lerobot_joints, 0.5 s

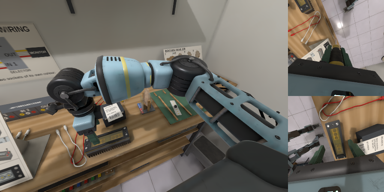R joints 125 2 -91 87 -81 90 -4, 448 69 133, -1 1 -100, 100 -1 -1, 75. L joints 156 71 -97 127 118 -105 114, 348 319 260, 1 0 -100, -82 57 -1, 29. Torso joints 406. Base. Head -21 39. Camera 193 -31 472, 72 -28 -63, -36 -93 0
{"right_j1.pos": 125.2, "right_j2.pos": 2.4, "right_j3.pos": -90.9, "right_j4.pos": 87.5, "right_j5.pos": -81.1, "right_j6.pos": 89.5, "right_j7.pos": -4.2, "right_grip.pos": 68, "left_j1.pos": 155.7, "left_j2.pos": 70.7, "left_j3.pos": -97.5, "left_j4.pos": 126.6, "left_j5.pos": 118.2, "left_j6.pos": -105.1, "left_j7.pos": 113.8, "left_grip.pos": 26, "t1.pos": 406.1, "forward.pos": 0.0, "left.pos": 0.0, "turn_left.pos": 0.0, "pan.pos": -21.1, "tilt.pos": 39.2}

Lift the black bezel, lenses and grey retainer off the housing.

{"right_j1.pos": 121.5, "right_j2.pos": 6.4, "right_j3.pos": -95.7, "right_j4.pos": 92.3, "right_j5.pos": -85.1, "right_j6.pos": 84.3, "right_j7.pos": -3.9, "right_grip.pos": 68, "left_j1.pos": 155.8, "left_j2.pos": 70.7, "left_j3.pos": -97.4, "left_j4.pos": 126.5, "left_j5.pos": 118.2, "left_j6.pos": -105.2, "left_j7.pos": 113.8, "left_grip.pos": 0, "t1.pos": 405.7, "forward.pos": 0.0, "left.pos": -0.1, "turn_left.pos": 0.0, "pan.pos": -21.1, "tilt.pos": 39.2}
